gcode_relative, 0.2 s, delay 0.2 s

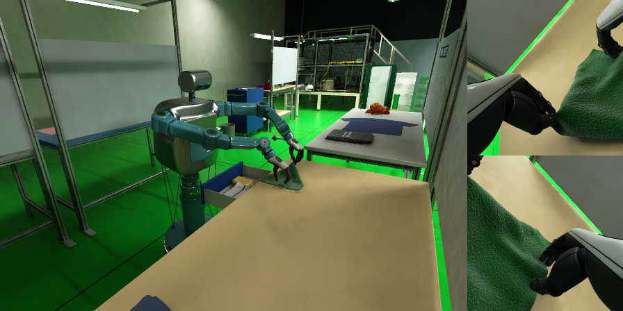R 659 78 835, 3 0 -100, 100 7 3, 36, tips 15 21 124, 21 72 125, 4 73 125. L 656 266 881, 5 0 -100, -99 9 -5, 0, tips 15 -35 124, 21 -48 125, 4 -45 124. Base. Camera 1232 -1056 1435, -59 74 -34, 79 61 -3

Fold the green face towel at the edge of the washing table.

T1 G91 G1 X0.1 Y-0.2 Z-1.1 A0.0 B0.0 C0.0 S35.9
